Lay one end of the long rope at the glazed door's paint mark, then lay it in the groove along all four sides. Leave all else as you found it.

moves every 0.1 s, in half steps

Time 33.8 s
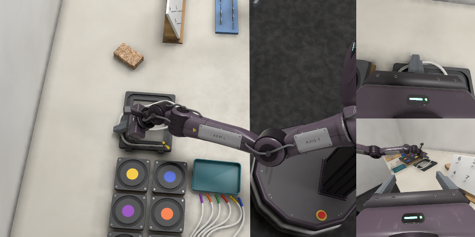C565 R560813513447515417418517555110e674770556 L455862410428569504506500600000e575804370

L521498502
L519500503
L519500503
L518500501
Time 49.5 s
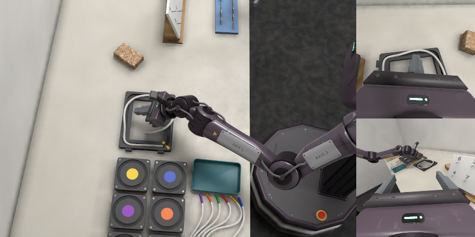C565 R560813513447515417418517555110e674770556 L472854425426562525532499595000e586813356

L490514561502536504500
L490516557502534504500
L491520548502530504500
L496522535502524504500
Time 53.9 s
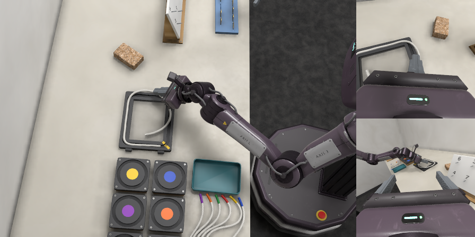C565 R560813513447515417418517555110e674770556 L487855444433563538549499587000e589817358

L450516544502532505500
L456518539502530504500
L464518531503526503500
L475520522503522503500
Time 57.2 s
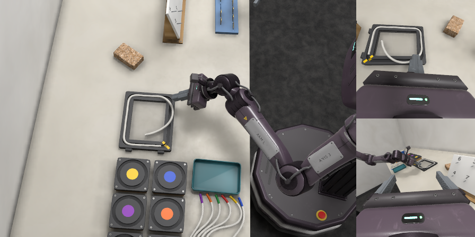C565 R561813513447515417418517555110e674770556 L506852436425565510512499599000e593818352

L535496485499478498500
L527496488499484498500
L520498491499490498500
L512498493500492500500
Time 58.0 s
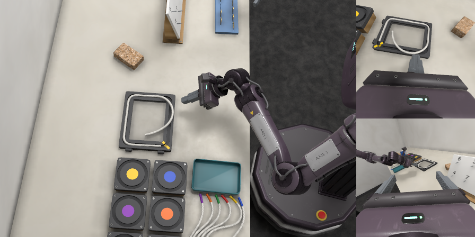C565 R560813513447515417418517555110e674770556 L513852433425566498498500600000e589815351

L487502501501490497500
L474506505502482495500
L463510510501474493500
L457514510501468493500
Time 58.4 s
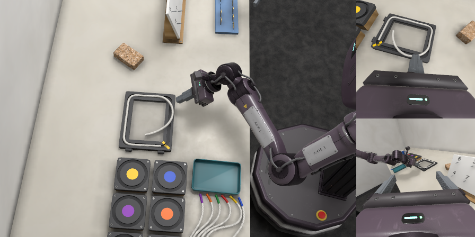C565 R560813513447515417418517555110e674770556 L507853434428569489484500599000e587815360

L457518510503466492500
L460522509503470492500
L467522506503472492500
L479522503504476494500
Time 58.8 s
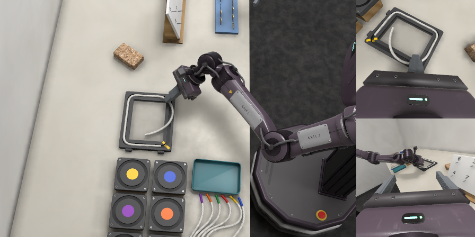C565 R560813513447515417418517555110e674770556 L498858437437573474461500592000e583814377

L489522500502482495500
L496514500501488497500
L502508499502494499500
L509504500500498500500
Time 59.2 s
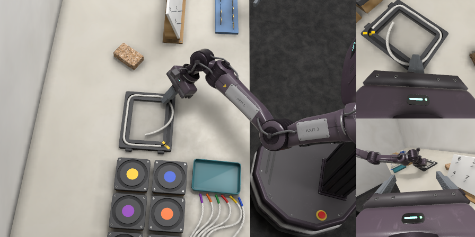C565 R560813513447515417418517555110e674770556 L496862438443575468452500588000e583812384

L515500504
L518498507
L518498505
L509492500
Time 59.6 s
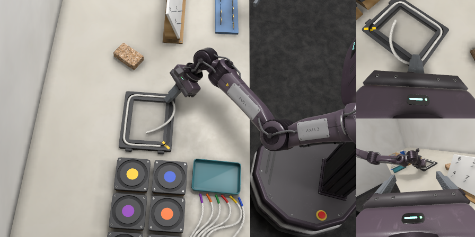C565 R560813513447515417418517555110e674770556 L499862439442575468452500588000e583813384

L504488498
L504494498
L505504498
L505512498
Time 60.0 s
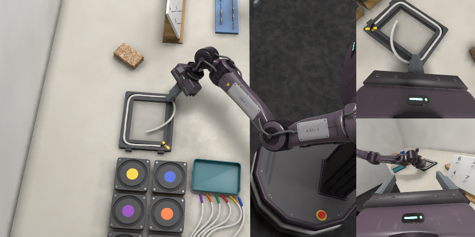C565 R560813513447515417418517555110e674770556 L500862439442575468452500588000e583813383

L504514498
L504510498
hold
L504504498499504498500
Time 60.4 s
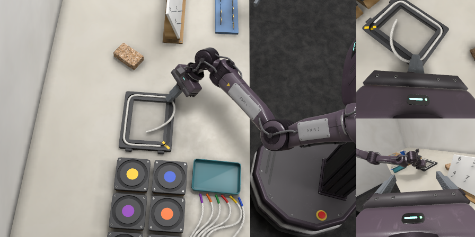C565 R561813513447515417418517555110e674770556 L500863439442575468451500587000e583813384

L505496498500508500500
L511482495500514504500
L517466490499518507500
L525462482497524508500
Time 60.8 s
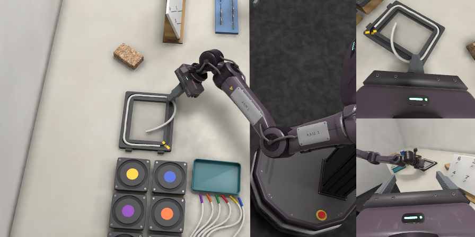C565 R560813513447515417418517555110e674770556 L502859439437573473460500592000e583814376

L534468478497526508500e508506435
L536478478498524510500e510504439
L531484480497522508500e508498444
L525492482498518505500e506496454
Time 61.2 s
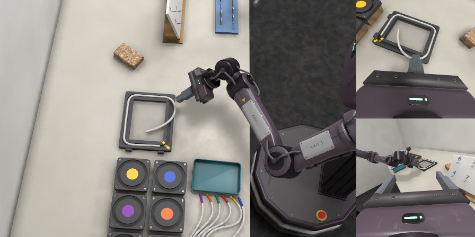C565 R561813513447515417418517555110e674770556 L509854434428568484479500598000e585814361

L522494486498512505500e505496467
L517496490500508504500e505498481
L510496493499506503500e504498489
Le501500497
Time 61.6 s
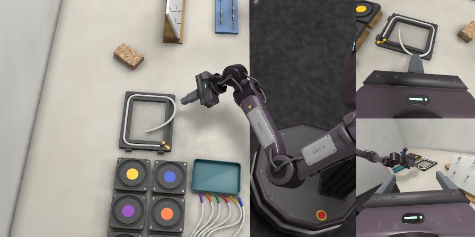C565 R560813513447515417418517555110e674770556 L512853432425566489486500599000e586813355

hold
hold
hold
L490508498502502499500
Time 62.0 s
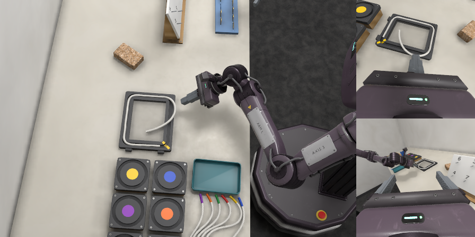C565 R560813513447515417418517555110e674770556 L512853432425566489486501599000e586813355

L480518500502506499500
L480532500501510497500
L483538501501512497500
L491534500500510500500
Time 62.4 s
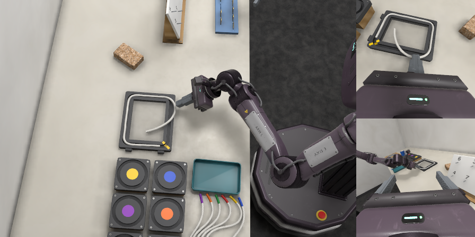C565 R560813513447515417418517555110e674770556 L508859433426567494493500600000e590817356

L497520499500508500500
L493508499
L490502502
L486498504
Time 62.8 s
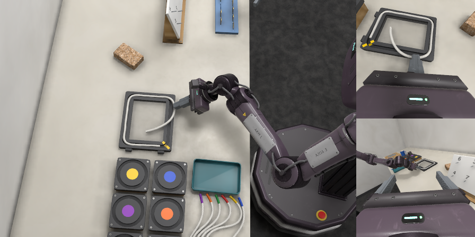C565 R560813513447515417418517555110e674770556 L506863433426567497496500600000e591818357

L486498504
L486498504
L486500502
L488502503
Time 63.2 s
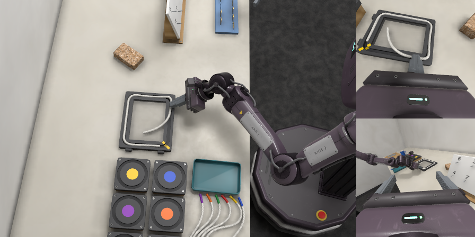C565 R560813513447515417418517555110e674770556 L502863434426567497496500600000e590818359

L492504501
L493504499
hold
L493494494500498500500
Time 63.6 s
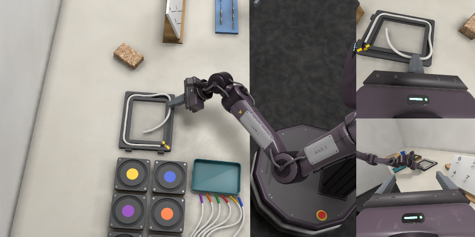C565 R561813513447515417418517555110e674770556 L502863435426567497496500600000e590818360

L491482484500496500500
L487470460500492500500
R505496496 L486462434502488499500
L482466414502486499500
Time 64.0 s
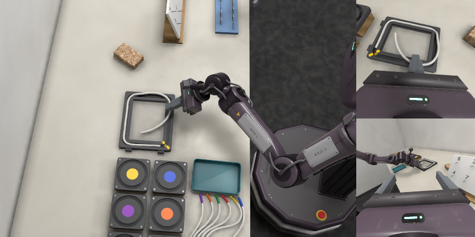C565 R560813513447515417418517555110e674770556 L498857427427567493490500600000e590817356

L478476405500486500500
L475484408499486498500e518504477
L477490418499486498500e518506486
L484494435500490500500
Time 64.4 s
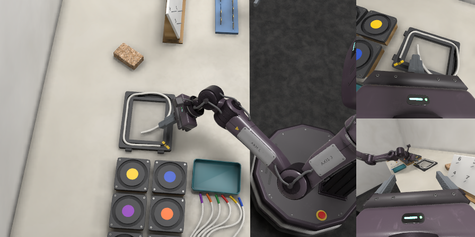C565 R561813513447515417418517555110e674770556 L493854408428568485480500598000e594818349

L488494448500492500500
L493496464500494500500
L497498477500496500500
L499500487
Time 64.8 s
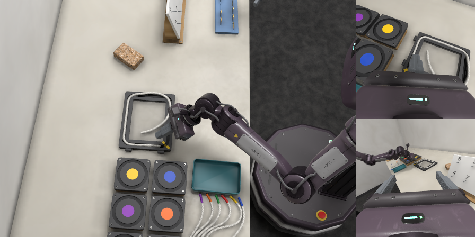C565 R561813513447515417418517555110e674770556 L491853400429568482476500597000e596818347

hold
hold
L502498499
hold
L499498507500504500500
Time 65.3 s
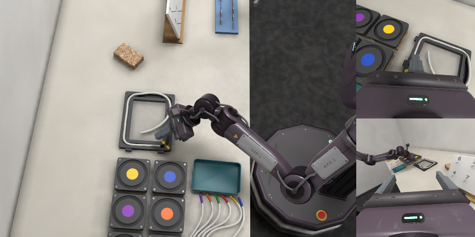C565 R561813513447515417418517555110e674770556 L491853399429568482475500597000e596818347

L497500519501510502500
L492502536501516502500
L489502553501524502500
L485500566502530504500
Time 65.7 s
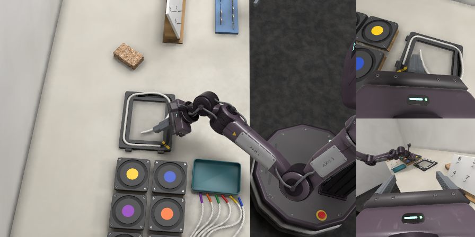C565 R561813513447515417418517555110e674770556 L489853407427568491487500599000e595819350

L484502573502532504500
L485504574501534502500
L485506574501534502500e488504538
L484506573502534504500e487500539
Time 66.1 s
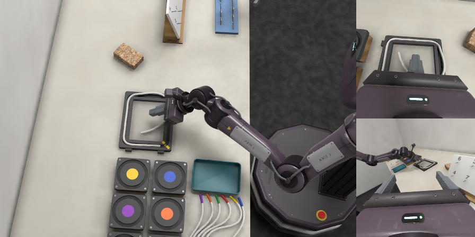C565 R561813513447515417418517555110e674770556 L485855424426566510513499599000e592819357

L484506573502534504500e481494537
L484506573502534504500e477490536
L487510569502532504500e476488539
L488512562502530504500
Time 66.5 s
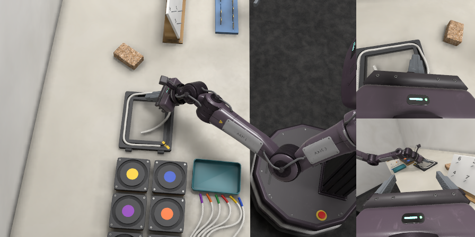C565 R561813513447515417418517555110e674770556 L481857441429564529537500593000e588817365

L489514555501526502500
L492516541501522502500
L495514528501518502500
L499512513501510502500
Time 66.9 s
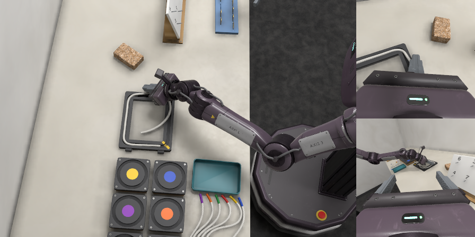C565 R560813513447515417418517555110e674770556 L479861451434563541553500585000e584814371

L502508504501506502500
L504504494
L502500486
L503498483
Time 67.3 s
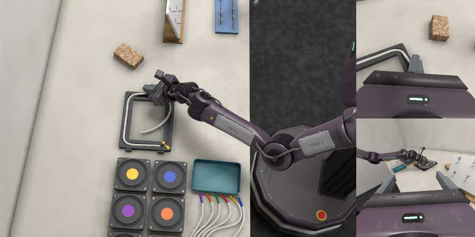C565 R561813513447515417418517555110e674770556 L479862451435563543555500583000e584814370

L503498483
L502498484
L502500484
L501502488
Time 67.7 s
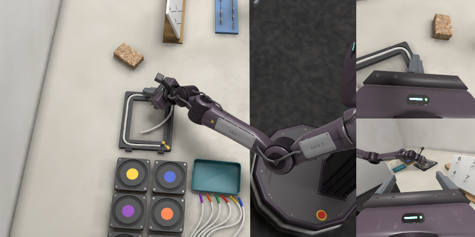C565 R561813513447515417418517555110e674770556 L479862448435563543555500584000e584814368

L501502493
hold
hold
L503494497499496498500
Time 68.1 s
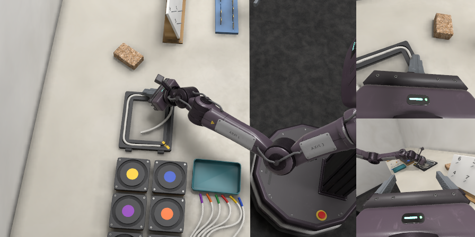C565 R561813513447515417418517555110e674770556 L479863447435563542555500584000e584815368

R501498497 L505488496499490498500
L510476493500482500500
L517470490500474500500
L527470486499468498500e519516503
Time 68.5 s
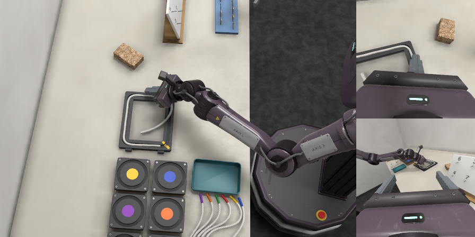C565 R560813513447515417418517555110e674770556 L482858446429563531541500591000e586816367

L537474484501466497500
L542482481499464498500
L541488480499464498500
L539492480499466498500
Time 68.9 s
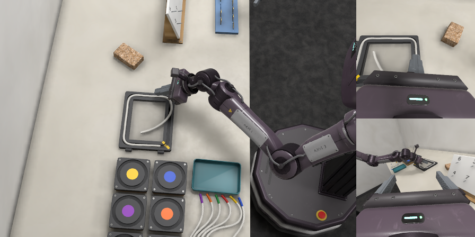C565 R561813513447515417418517555110e674770556 L491854442425565512515499599000e590819365

L536494482499470498500
L529494487500476500500
L523496488500482500500
L517498490500488500500
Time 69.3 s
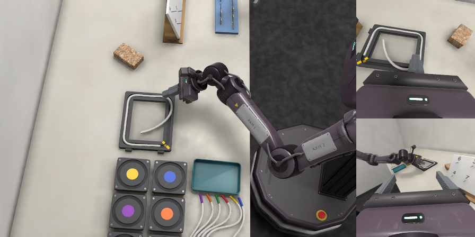C565 R560813513447515417418517555110e674770556 L496854440424565500500499600000e588818365

L510500493500492500500
L505498496
hold
hold
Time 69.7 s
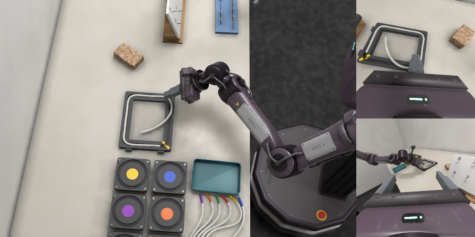C565 R560813513447515417418517555110e674770556 L497854439424565497496500600000e588817365

L502500499500496500500
L504502498499490498500
L506506499501484497500
L509510500501478497500
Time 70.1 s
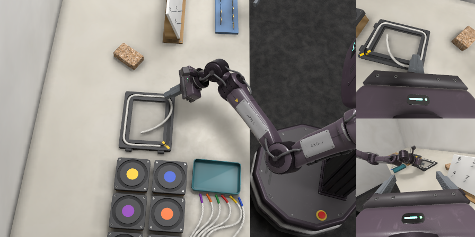C565 R560813513447515417418517555110e674770556 L498855439426567490487499599000e586816367

L508514499500472496500
L508516499501470493500
L506514499502472495500
L505512498501476497500
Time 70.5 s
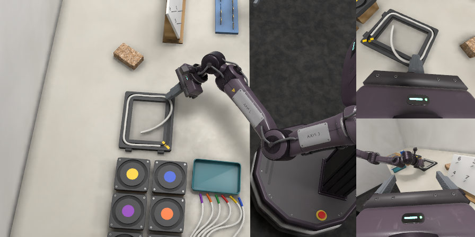C565 R560813513447515417418517555110e674770556 L499859440432569476466500594000e584814376

L505510496501480497500
L503506497501484497500
L503504497499490498500
L504504498499494498500
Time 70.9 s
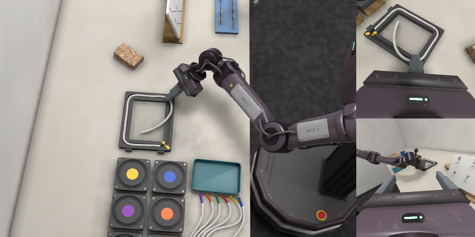C565 R560813513447515417418517555110e674770556 L500860439436570469456500590000e583813382

L504506498
L504510498
L504514498
L503514497
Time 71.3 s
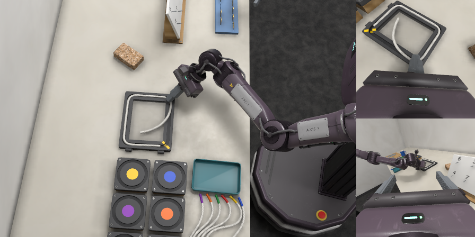C565 R561813513447515417418517555110e674770556 L500862440437571468455501590000e583813383

L502508499
L503504497500502500500
L502492495500512500500
L503482488500524500500
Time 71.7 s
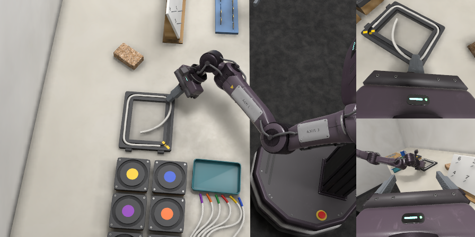C565 R560813513447515417418517555110e674770556 L500862439435570472461501592000e584814381

L505482467501530502500e518522431
L506492449501532502500e530526424
L503506462499520503500
L499512483
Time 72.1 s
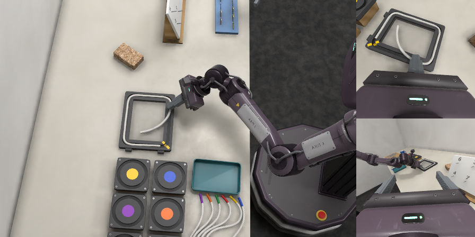C565 R561813513447515417418517555110e674770556 L501862432430569484478500598000e588818366

L499514498
L500510500
L501504497
hold
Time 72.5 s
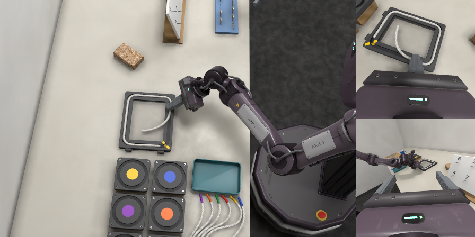C565 R561813513447515417418517555110e674770556 L500863432429569484478500598000e588818366

L499494494
L499484487
L490470467500498500500
L484462444501496502500
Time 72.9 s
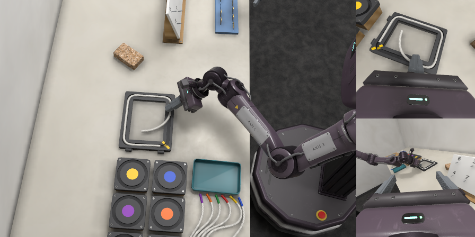C565 R560813513447515417418517555110e674770556 L498858427430569483477501597000e588818364

L478466425501494502500
L474476415500494500500
L473482420500496500500
L478488431501496502500e517508479
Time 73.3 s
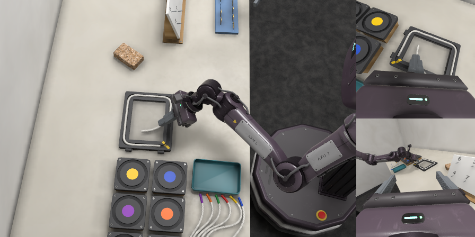C565 R560813513447515417418517555110e674770556 L493854410430569481474500596000e591818355

L483492442e514508487
L486494454498498501500e509504490
L491496469498498501500
L496498482
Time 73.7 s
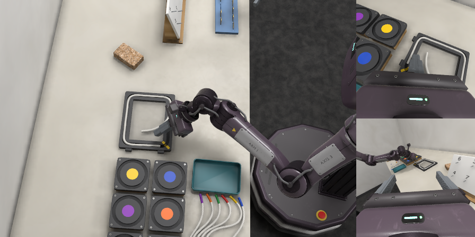C565 R560813513447515417418517555110e674770556 L490853402430568479472501596000e594819352

L500498489
hold
hold
hold
L494502492
